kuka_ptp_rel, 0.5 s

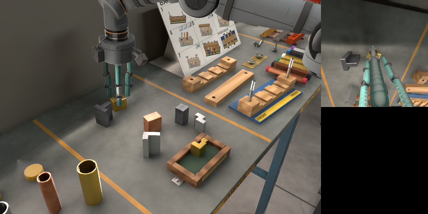R joints 1 -3 74 37 -22 78 -57, 752 12 49, 6 0 -100, 59 -81 3, 50. Torso joints 818. Base. Camera 275 632 567, 38 -71 -59, -88 -47 0

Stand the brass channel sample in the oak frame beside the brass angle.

PTP_REL {A1 -0.11, A2 0.16, A3 1.71, A4 -1.28, A5 0.20, A6 -0.54, A7 0.13}
